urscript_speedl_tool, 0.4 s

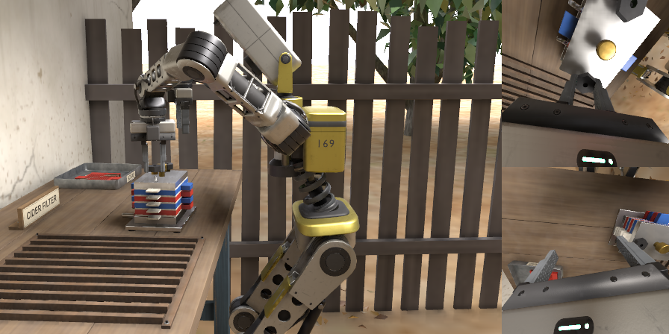R -209 229 1641, 0 100 0, 26 0 -97, 110. L -249 296 1366, 0 100 0, 99 0 17, 30. Base. Camera 461, 0 21 98, 100 0 0

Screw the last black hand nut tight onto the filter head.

speedl(in_tool([0.000, 0.000, 0.000, 0.00, 0.00, 0.00]), a=5) # right
rq_move(0) # right
speedl(in_tool([-0.002, -0.001, 0.025, -0.01, -0.02, 0.00]), a=5) # left
rq_move(255) # left
set_base([0.000, 0.000, 0.000])
